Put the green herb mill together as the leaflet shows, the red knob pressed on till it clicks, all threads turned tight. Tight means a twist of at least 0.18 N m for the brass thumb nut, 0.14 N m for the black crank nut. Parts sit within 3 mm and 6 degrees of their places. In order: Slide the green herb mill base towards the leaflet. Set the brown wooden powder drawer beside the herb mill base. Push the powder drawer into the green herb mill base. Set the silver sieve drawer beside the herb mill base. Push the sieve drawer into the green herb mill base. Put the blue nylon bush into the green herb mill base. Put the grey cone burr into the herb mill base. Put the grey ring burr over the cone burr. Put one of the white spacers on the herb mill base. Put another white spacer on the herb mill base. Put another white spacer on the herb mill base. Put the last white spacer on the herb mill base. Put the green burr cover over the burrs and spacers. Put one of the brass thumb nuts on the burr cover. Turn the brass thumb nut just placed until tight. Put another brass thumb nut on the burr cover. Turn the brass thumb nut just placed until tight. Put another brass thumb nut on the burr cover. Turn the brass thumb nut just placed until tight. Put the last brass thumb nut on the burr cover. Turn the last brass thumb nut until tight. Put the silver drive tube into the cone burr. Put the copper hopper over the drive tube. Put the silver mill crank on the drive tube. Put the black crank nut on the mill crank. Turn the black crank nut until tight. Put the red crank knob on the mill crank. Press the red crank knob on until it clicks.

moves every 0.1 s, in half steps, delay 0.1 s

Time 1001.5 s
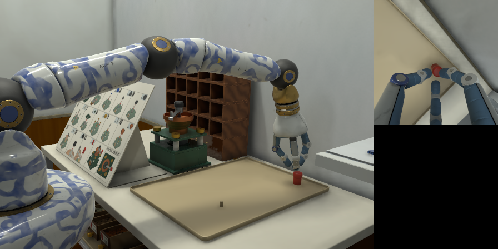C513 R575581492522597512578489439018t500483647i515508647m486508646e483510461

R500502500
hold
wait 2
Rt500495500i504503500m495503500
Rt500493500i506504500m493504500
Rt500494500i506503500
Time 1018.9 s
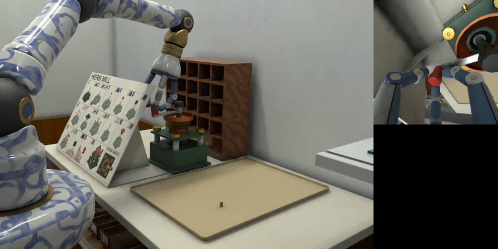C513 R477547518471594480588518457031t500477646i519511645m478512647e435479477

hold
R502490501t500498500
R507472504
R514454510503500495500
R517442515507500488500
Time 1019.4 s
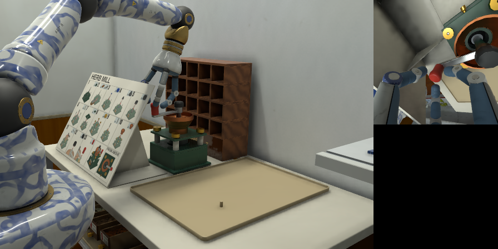C513 R478543519472594480589518457036t500474646i522513646m477513647e436479477

R521432520514500479500
R526422526523500469500e473464478
R528424526523498467500e467466477
R521440520519498474500
R515460514513500483500
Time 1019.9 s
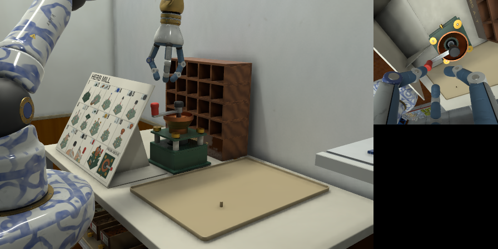C513 R485525525493600495591504459036t500474646i522513646m477513647e432473473

R508478508507500489500
R503488503503500495500
R502496501
hold
hold
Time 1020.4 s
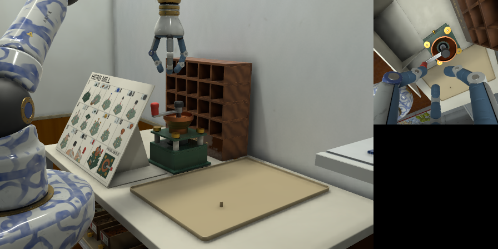C513 R487521527500600500591500459036t500474646i522513646m477513647e430470470

hold
hold
hold
hold
hold
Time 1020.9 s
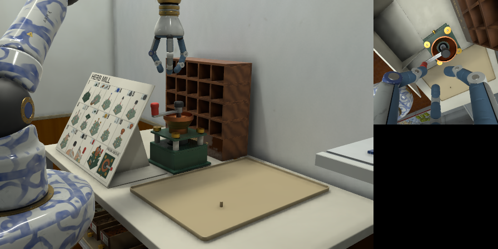C513 R487521527500600500591500459036t500474646i522513646m477513647e430470470

hold
hold
hold
hold
hold
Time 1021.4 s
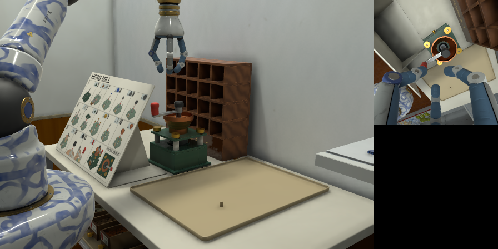C513 R487521527500600500591500459036t500474646i522513646m477513647e430470470

done
